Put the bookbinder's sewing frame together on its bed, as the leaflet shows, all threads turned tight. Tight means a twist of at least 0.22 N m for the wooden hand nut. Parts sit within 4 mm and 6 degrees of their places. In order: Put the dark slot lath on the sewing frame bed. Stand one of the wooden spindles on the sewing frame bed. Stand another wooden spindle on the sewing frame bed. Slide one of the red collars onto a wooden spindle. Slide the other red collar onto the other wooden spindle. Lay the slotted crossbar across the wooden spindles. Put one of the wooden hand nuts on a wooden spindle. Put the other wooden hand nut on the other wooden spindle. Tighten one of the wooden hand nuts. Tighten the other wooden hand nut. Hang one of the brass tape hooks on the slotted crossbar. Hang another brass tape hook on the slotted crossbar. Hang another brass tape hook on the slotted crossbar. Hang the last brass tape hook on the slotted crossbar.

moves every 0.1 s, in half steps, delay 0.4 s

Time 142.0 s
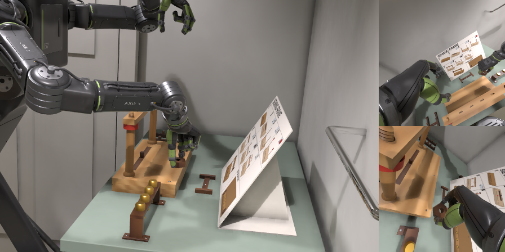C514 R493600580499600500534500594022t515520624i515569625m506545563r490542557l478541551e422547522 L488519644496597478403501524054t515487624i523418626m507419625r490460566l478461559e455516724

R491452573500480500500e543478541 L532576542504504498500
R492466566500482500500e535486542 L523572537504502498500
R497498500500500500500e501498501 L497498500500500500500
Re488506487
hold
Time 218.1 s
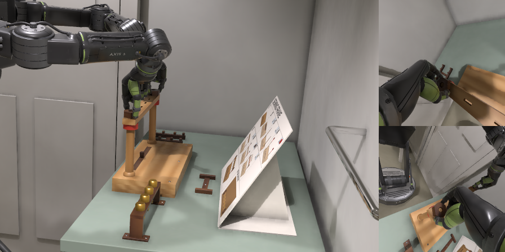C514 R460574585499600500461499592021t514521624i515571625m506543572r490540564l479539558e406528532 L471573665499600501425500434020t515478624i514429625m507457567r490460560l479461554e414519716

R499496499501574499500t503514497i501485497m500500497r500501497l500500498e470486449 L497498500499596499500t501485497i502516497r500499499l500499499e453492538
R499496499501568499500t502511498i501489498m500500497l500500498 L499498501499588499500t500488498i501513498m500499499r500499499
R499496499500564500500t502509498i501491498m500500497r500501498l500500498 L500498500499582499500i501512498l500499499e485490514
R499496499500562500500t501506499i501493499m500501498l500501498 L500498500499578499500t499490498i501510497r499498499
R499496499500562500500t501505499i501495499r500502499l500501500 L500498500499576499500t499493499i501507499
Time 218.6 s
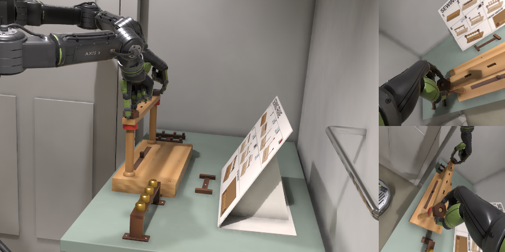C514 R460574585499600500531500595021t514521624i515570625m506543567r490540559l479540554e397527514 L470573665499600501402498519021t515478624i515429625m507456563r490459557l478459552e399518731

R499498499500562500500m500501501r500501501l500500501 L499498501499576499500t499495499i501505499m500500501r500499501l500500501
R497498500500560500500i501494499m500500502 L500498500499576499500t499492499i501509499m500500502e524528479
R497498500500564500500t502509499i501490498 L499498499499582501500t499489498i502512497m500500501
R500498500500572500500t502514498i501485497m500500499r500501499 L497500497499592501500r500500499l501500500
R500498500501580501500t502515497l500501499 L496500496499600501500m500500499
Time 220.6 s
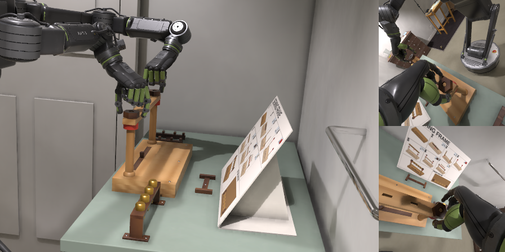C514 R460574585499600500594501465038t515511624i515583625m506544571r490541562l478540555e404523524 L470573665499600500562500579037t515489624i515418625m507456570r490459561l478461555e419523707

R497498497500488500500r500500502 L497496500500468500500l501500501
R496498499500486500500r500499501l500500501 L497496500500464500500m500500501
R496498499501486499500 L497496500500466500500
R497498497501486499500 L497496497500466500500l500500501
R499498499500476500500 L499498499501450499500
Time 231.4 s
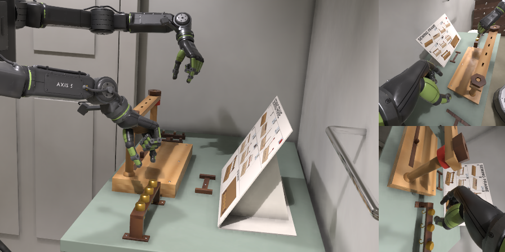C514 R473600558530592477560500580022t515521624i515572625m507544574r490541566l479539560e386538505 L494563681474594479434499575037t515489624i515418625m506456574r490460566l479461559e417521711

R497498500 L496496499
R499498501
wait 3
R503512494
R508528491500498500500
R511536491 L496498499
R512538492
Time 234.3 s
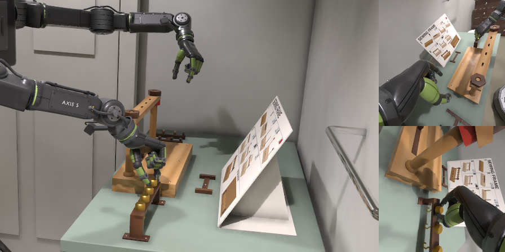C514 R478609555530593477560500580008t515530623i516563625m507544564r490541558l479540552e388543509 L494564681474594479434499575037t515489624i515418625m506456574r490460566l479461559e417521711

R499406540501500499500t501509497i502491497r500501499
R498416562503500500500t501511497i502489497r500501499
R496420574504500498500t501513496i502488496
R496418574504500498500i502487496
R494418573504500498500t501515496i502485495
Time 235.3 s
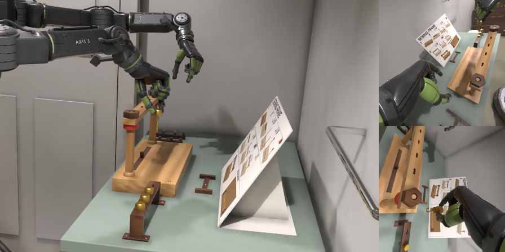C514 R478565580532593481560496580008t515531623i516563624m507545563r490543556l478542551e397525514 L493563681474594479434499575037t515489624i515418625m506456574r490460566l479461559e417521711

R473458591502496504500
R484470599502492504500
R492480602500490503500
R492488605500492500500t502516495
R490498604499496499500e521488591
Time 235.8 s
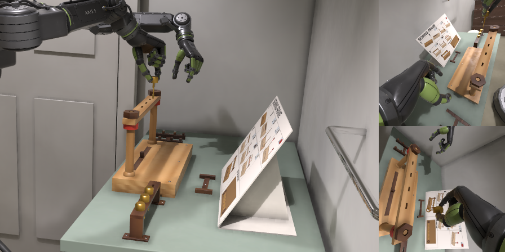C514 R473550600531593482560495580008t515531624i517563624m507545563r490543556l478542551e403516524 L493563681474594479434499575037t515489624i515418625m506456574r490460566l479461559e417521711

R487508601497500500500e515486594
R484518596496504499500e510482594
R485524586496506496500e504486589
R487534569496506496500e498500574
R489536549497506497500
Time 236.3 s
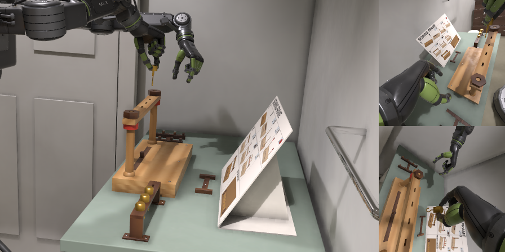C514 R470548632529594482556498583008t515531624i517563625m507545563r490543556l478542551e412512551 L493564681474594479434499575037t515489624i515418625m506456574r490460566l479461559e417521711

R493532523
R495528506
R497516497
R496502499
hold
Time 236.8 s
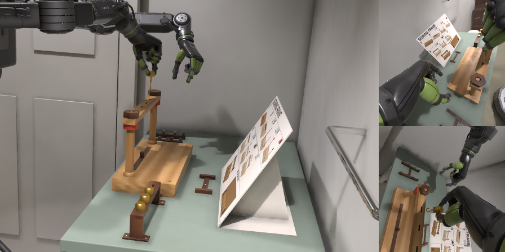C514 R468557649530593477560500580008t515531624i517563625m507545563r490543556l478542551e412511568 L493564681474594479434499575037t515489624i515418625m506456574r490460566l479461559e417521711

Rt503515495
hold
R496500496
R495504493
R495506493
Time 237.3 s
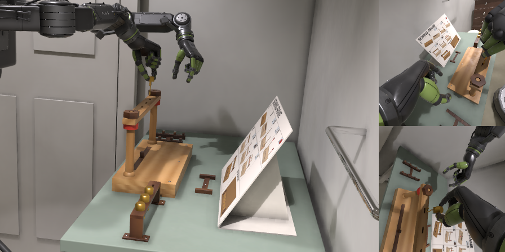C514 R468560649530593478560500580008t515531624i517563625m507545563r490543556l478542551e412513568 L493563681474594479434499575037t515489624i515418625m506456574r490460566l479461559e417521711

R496506496
R499506499
R501506499
R501506499
R499508499
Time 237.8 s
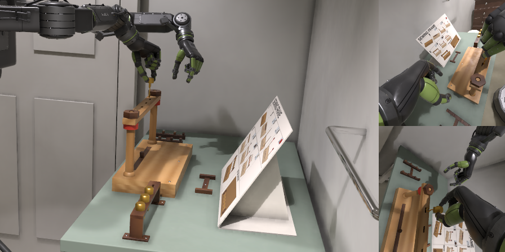C514 R468561648530593478560500580008t516531623i517563625m507545563r490543556l478542551e412514568 L493563681474594479434499575037t515489624i515418625m506456574r490460566l479461559e417521711

R497508497
R496508496
R496508496
R496508499
R496508499
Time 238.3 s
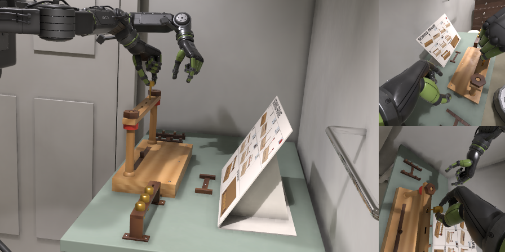C514 R468564649530593478560500580008t516531623i517563625m507545563r490543556l478542551e412516568 L493563681474594479434499575037t515489624i515418625m506456574r490460566l479461559e417521711

R496508499
R497508497
R497508497
R497508497
R497508497
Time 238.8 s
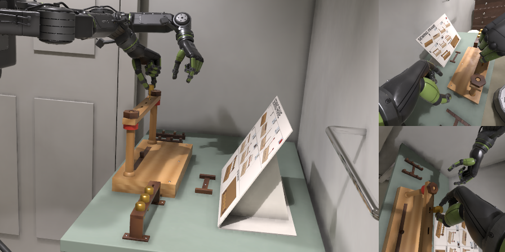C514 R468567648530593478560500580008t516531623i517563625m507545563r490543556l478542551e412517568 L493563681474594479434499575037t515489624i515418625m506456574r490460566l479461559e417521711

R496508499
R499508499
R499506499
R499504499
R497504497
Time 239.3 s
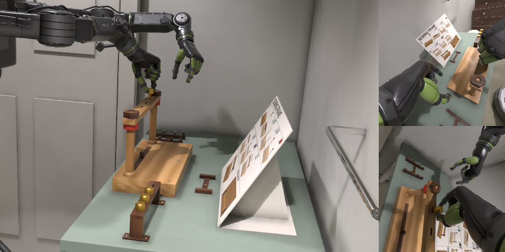C514 R468570648530593478560500580008t516531623i517563625m507545563r490543556l478542551e412519568 L493563681474594479434499575037t515489624i515418625m506456574r490460566l479461559e417521711

R496508499
R496508499
R497508497
R497508497
R499508499
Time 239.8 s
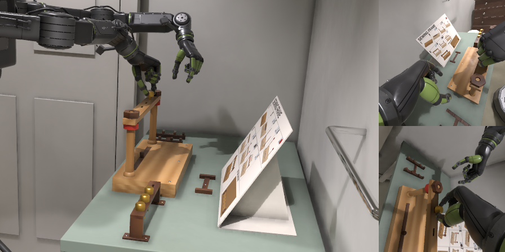C514 R468573648530593478560500580008t516531623i517563625m507545563r490543556l478542551e412521568 L493563681474594479434499575037t515489624i515418625m506456574r490460566l479461559e417521711

hold
R496500499
hold
hold
Rt502509497i501491497
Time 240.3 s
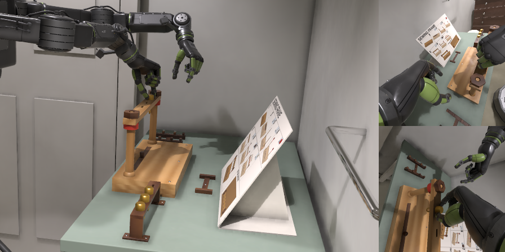C514 R468575648531593478560500580008t516531623i517563625m507545563r490543556l478542551e412522568 L493563681474594479434499575037t515489624i515418625m506456574r490460566l479461559e417521711

Rt500502500i500498500
Rt500498500i500502500
Rt500497500i500504500
Rt500493500i500507500m500500502r500499501l500499501
Rt500491501i499509501m500499506r500499502l501498503
Rt501491501i499510501m500498507r500498506l501498505
Rt501493501i499509501m500499507r500499504l500499503
R494492497t501494500m500500505l500500502
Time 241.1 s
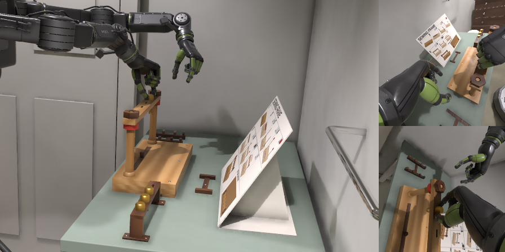C514 R468575649531593478560500580013t515527623i516566624m507545563r490542556l478541551e412522568 L493563681474594479434499575037t515489624i515418625m506456574r490460566l479461559e417521711

R490474499i499503500m500501504r500500502l500500502
R488456492501500501500t500502500i500499500r500499505l501500504
R488446468504500504500t500512499i501491499m499500500r500500503l501500502
R494446441507500504500t500502500i501498500m500500501r500500503l500500502
R501452415510500504500t501507499i501492499m500500499r500501500l501500500
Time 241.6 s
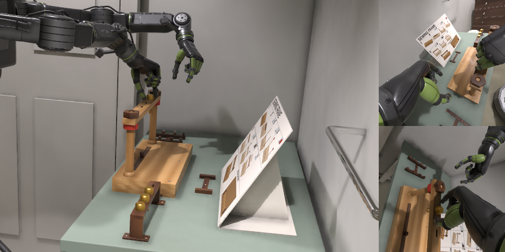C514 R468574649530593478560500580028t515518624i515578626m507543572r490541561l478539556e412522568 L493564681474594479434499575037t515489624i515418625m506456574r490460566l479461559e417521711

R504458399510500507500t500497500i499500500m500500501r500500501l500500501
R505464395509502505500
R504472394507504504500t499496501e481494408
R504484394507504504500e474502412
R505494392506506503500e468508415
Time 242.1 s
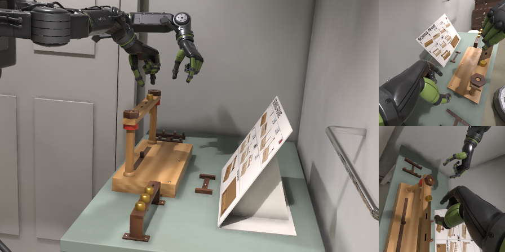C514 R467560632527595484560496580017t516525624i516570625m506544574r490541565l479539559e412517549 L493563681474594479434499575037t515489624i515418625m506456574r490460566l479461559e417521711

R505504392504508501500e466512424
R505514392503510500500e463512430
R504524394499510499500
R503532398496510499500
R504540402496510499500
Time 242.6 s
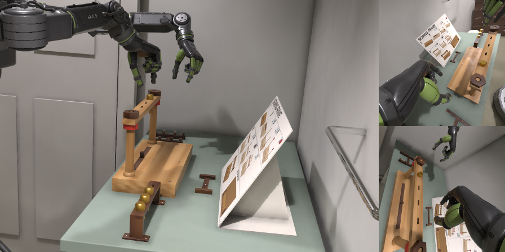C514 R469557603524596489564493577022t515521625i515572625m506544575r490540566l478539560e404518524 L493563681474594479434499575037t515489624i515418625m506456574r490460566l479461559e417521711

R503550409494510497500
R504560415491510498500
R504568418491510498500e472520472
R504572423490510499500
R503574428489510498500
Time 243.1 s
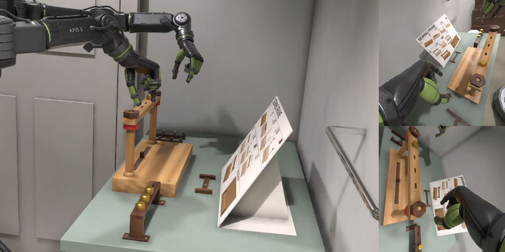C514 R470567576524596484571494571022t515521625i515572625m506544575r490540566l479539560e393523508 L493563681474594479434499575037t515489624i515418625m506456574r490460566l479461559e417521711

R502572435489508498500
R502566443491506498500
R503558454494506497500
R505548467
R505536480
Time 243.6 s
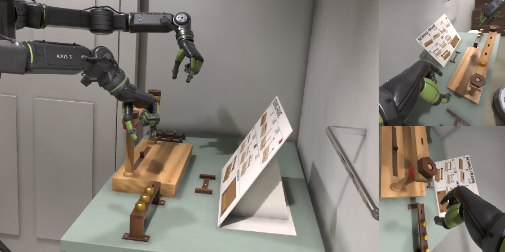C514 R472585557524594474576498565022t515521625i515572625m506544575r490540566l479539560e387528503 L493563681474594479434499575037t515489624i515418625m506456574r490460566l479461559e417521711

R504524490
R501510496
hold
hold
R500512494499500501500
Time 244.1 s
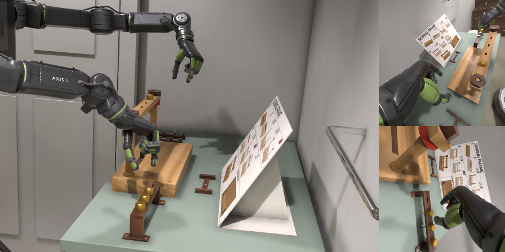C514 R473599547524592470578500562022t515521625i515572625m506544575r490540566l479539560e384535502 L493563681474594479434499575037t515489624i515418625m506456574r490460566l479461559e417521711

R502528491499502501500
R505536488
R508536488
R506534487
R504528490t500504500i500497500e508508512
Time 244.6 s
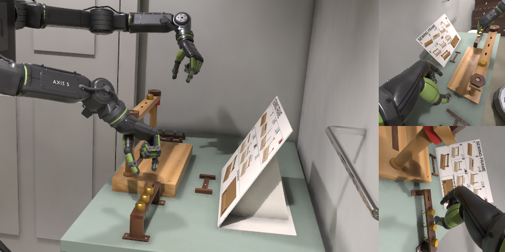C514 R474603546523592469578501562022t515521625i515572625m506544575r490540566l479539560e385537503 L493563681474594479434499575037t515489624i515418625m506456574r490460566l479461559e417521711

R503518494t501506499i501496500m500500499
R501512496t500503500i500497500m500500499
R498508496t500507499i500494499r500500499l500500499
Rt500499500i499500500m500500501r499500500l501500500
Rm500500501
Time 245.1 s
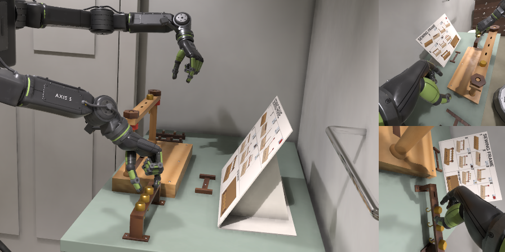C514 R476612544523592469579501562018t515524624i515570625m506544574r490540566l479539560e386540506 L493563681474594479434499575037t515489624i515418625m506456574r490460566l479461559e417521711

Rt500503500r500500501
Rt500504500
hold
Rt500503500
Rt500503500
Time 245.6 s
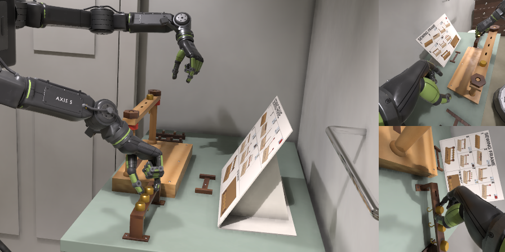C514 R476613543523592469579501562015t515526624i515569625m506543574r490540566l479539560e386540506 L493563681474594479434499575037t515489624i515418625m506456574r490460566l479461559e417521711

Rt500504500
hold
Rt500505500
hold
Rt499506499
Rt500505499i501497500
Rt501512496i502490498m500500498r500500498l500500498
Rt501519494i502483496m500500497r500500497l500500497
Rt502520493i502484495m500500497r500500497
Rt502520493m500500497r500500497l501500497
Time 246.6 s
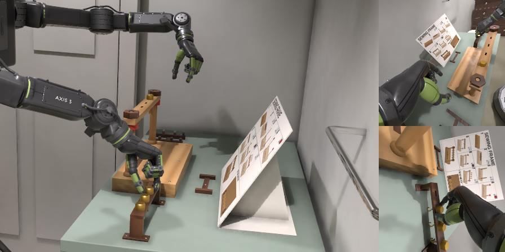C514 R476613543523592469579501562010t515531625i515569625m506543574r490540566l479539560e386540506 L493563681474594479434499575037t515489624i515418625m506456574r490460566l479461559e417521711

Rt502521493m500500497r500500497
Rt502520493m500500497r500500497l501501498
Rm500500497r500500497l500500498
hold
R500498500m500500497r500501497l500500498
R500482500
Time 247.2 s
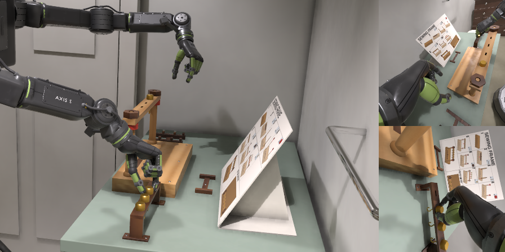C514 R476613543523592469579501562006t515533625i516565625m506543569r490540561l479539555e386540506 L493563681474594479434499575037t515489624i515418625m506456574r490460566l479461559e417521711

R500464500t501517494i501487496m500500497l500501498
R500442500t501515495i501489497m500501498r499501499
R499428501t502517495i502487497l500501499
R498414509t501514496i502488497m500501499r500501499l500501499
R498408520499500499500t501515495i502486496r500502499
R497420548497500500500t501516494i502483494l500501500e522464512
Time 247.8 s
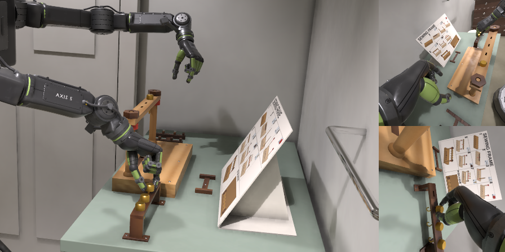C514 R477608543523592469579501562006t515534624i515566625m507544564r490541557l479540552e385537504 L493563681474594479434499575037t515489624i515418625m506456574r490460566l479461559e417521711

R497434575496500502500t501517494i502482494e538466529
R499436591494498500500t502518494
R497440591
R495438590497500500500
R495440590496500502500
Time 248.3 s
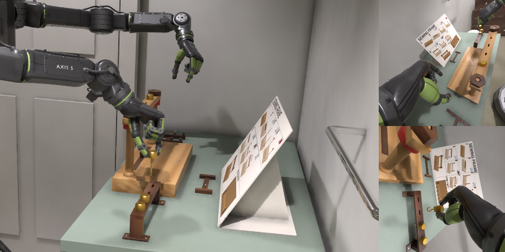C514 R477587551523592468579501562006t515534624i515566625m506545563r490543556l478542551e389527505 L493563681474594479434499575037t515489624i515418625m506456574r490460566l479461559e417521711

R494442591497498500500
R491448591497498500500
R488452594e538472569
R486454597e535470572
R483460597e531478576
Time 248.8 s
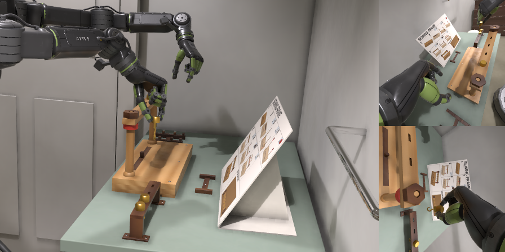C514 R476570576523590464578505563006t515534624i515566625m507545563r490543556l478542551e401521519 L493563681474594479434499575037t515489624i515418625m506456574r490460566l479461559e417521711

R479470596503502500500e526482576
R474474598e521488578
R470480599506500500500e519494581
R471482595506500500500e513494576
R472490585506502500500e508494572
